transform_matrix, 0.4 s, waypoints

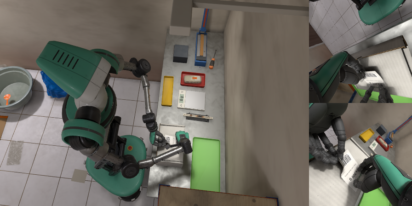R 468 -27 104, 0 -1 -100, -20 98 -1, 27, tips 17 26 124, 21 68 125, 4 68 125, -12 69 122, -27 71 109. L 379 -36 111, 82 -13 -56, 56 45 70, 0, tips 16 -41 124, 21 -51 126, 4 -50 124, -12 -46 121, -28 -49 109. Base. Camera 384 -639 1687, -5 48 -87, 99 10 0
right matrix: -0.980 -0.200 0.001 0.468 -0.200 0.980 -0.009 -0.027 0.000 -0.009 -1.000 0.104; gripper: 0.027; thumb: 0.017 0.026 0.124; index: 0.021 0.068 0.125; middle: 0.004 0.068 0.125; ring: -0.012 0.069 0.122; little: -0.027 0.071 0.109
left matrix: -0.161 0.557 0.815 0.379 0.882 0.452 -0.134 -0.036 -0.443 0.697 -0.564 0.111; gripper: 0.000; thumb: 0.016 -0.041 0.124; index: 0.021 -0.051 0.126; middle: 0.004 -0.050 0.124; ring: -0.012 -0.046 0.121; little: -0.028 -0.049 0.109
base: 0.000 0.000 0.000

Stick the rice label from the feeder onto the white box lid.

right matrix: -0.980 -0.199 0.002 0.457 -0.199 0.980 -0.005 -0.029 -0.001 -0.005 -1.000 0.114; gripper: 0.029; thumb: 0.014 0.025 0.124; middle: 0.004 0.069 0.126
left matrix: -0.160 0.562 0.811 0.382 0.883 0.449 -0.137 -0.036 -0.442 0.694 -0.568 0.109; thumb: 0.020 -0.051 0.120; index: 0.021 -0.042 0.123; little: -0.028 -0.050 0.109
base: 0.000 0.000 0.001
